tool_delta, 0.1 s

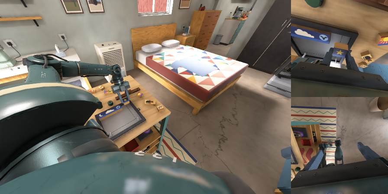R 375 246 33, 0 100 0, 77 0 -64, 110. L -142 484 474, 22 92 -31, 81 -1 58, 39. Base. Head 39 44. Camera 565, 0 69 72, 100 0 0

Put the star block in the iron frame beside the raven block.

L502499502500500500491 B500500500
